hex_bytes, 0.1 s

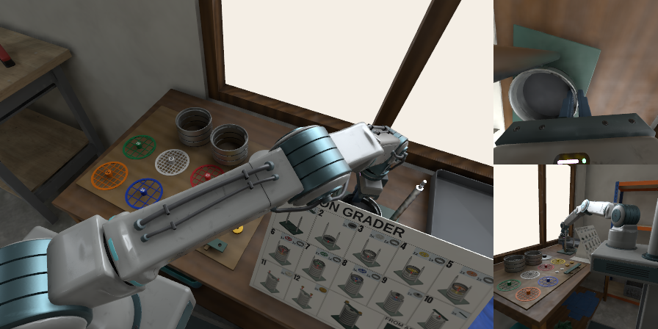R 333 718 459, 0 100 0, 14 0 99, 8. Base. Camera 753, 1 78 63, 100 -2 0

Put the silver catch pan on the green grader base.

7FF804805800800800FFF800800800
